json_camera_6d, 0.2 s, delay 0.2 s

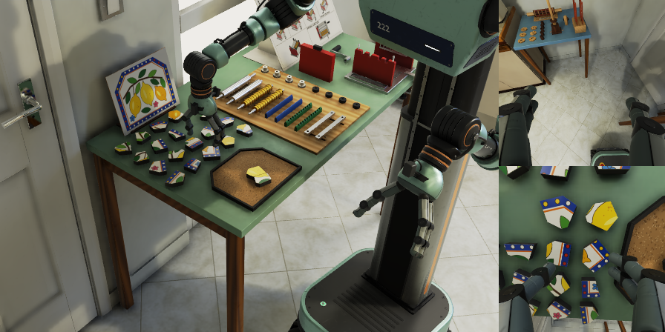R -136 -90 1810, -1 78 63, 87 32 -39, 78, tips 0 -48 146, 12 47 147, -12 47 147. L 270 123 1180, -54 84 6, -62 -44 65, 126, tips 0 75 145, 12 -74 147, -12 -74 147. Base. Camera 1130, 2 -78 -63
{"right": {"position": [-0.136, -0.090, 1.810], "rotation": [0.501, -0.543, 0.674, 0.866, 0.319, -0.386], "gripper": 0.078, "thumb": [0.000, -0.048, 0.146], "index": [0.012, 0.047, 0.147], "middle": [-0.012, 0.047, 0.147]}, "left": {"position": [0.270, 0.123, 1.180], "rotation": [-0.576, -0.313, -0.756, -0.616, -0.441, 0.652], "gripper": 0.126, "thumb": [0.000, 0.075, 0.145], "index": [0.012, -0.074, 0.147], "middle": [-0.012, -0.074, 0.147]}, "base": [0.000, 0.000, 0.000]}

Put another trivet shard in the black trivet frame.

{"right": {"position": [-0.211, -0.131, 1.860], "rotation": [0.817, -0.352, 0.458, 0.577, 0.521, -0.629], "gripper": 0.079, "thumb": [0.000, -0.048, 0.146], "index": [0.012, 0.047, 0.147], "middle": [-0.012, 0.048, 0.147]}, "left": {"position": [0.270, 0.123, 1.180], "rotation": [-0.575, -0.313, -0.756, -0.617, -0.441, 0.652], "gripper": 0.126, "thumb": [0.000, 0.075, 0.145], "index": [0.012, -0.074, 0.147], "middle": [-0.012, -0.074, 0.147]}, "base": [0.000, 0.000, 0.000]}
